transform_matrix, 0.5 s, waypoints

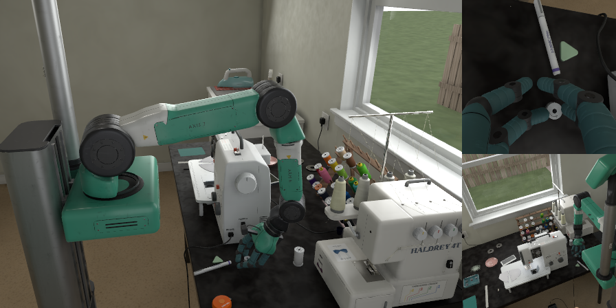R 399 78 28, -48 21 -85, -3 97 25, 5, tips 18 -15 147, 18 6 145, -18 35 146, -18 4 137. Camera 180 -853 795, 17 90 -40, 98 -19 0
matrix: -0.878 -0.034 -0.477 0.399 -0.150 0.967 0.206 0.078 0.455 0.252 -0.854 0.028; gripper: 0.005; thumb: 0.018 -0.015 0.147; index: 0.018 0.006 0.145; middle: -0.018 0.035 0.146; ring: -0.018 0.004 0.137

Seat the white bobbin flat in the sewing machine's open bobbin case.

matrix: -0.873 0.059 -0.485 0.308 -0.055 0.975 0.217 0.122 0.485 0.216 -0.847 0.094; middle: -0.018 0.031 0.146; ring: -0.018 0.007 0.136
